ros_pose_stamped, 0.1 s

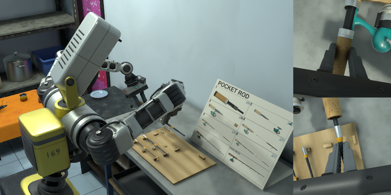R 511 100 70, -3 33 -94, 100 -2 -4, 7. L 512 278 73, 19 -38 -90, -98 1 -21, 25. Base. Camera -353 -1099 936, 48 75 -45, 83 -55 -3
right_pose: {position: {x: 0.5109, y: 0.1003, z: 0.0705}, orientation: {x: -0.705, y: -0.688, z: -0.106, w: 0.134}}
right_gripper: {position: 0.0066}
left_pose: {position: {x: 0.5115, y: 0.2778, z: 0.0730}, orientation: {x: 0.673, y: -0.707, z: 0.209, w: 0.064}}
left_gripper: {position: 0.0247}
base: {forward: 0.0000, left: 0.0000, turn_left: 0.000}

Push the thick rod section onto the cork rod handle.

right_pose: {position: {x: 0.5092, y: 0.0934, z: 0.0714}, orientation: {x: -0.704, y: -0.688, z: -0.110, w: 0.137}}
right_gripper: {position: 0.0002}
left_pose: {position: {x: 0.5111, y: 0.2713, z: 0.0739}, orientation: {x: 0.670, y: -0.708, z: 0.213, w: 0.069}}
left_gripper: {position: 0.0003}
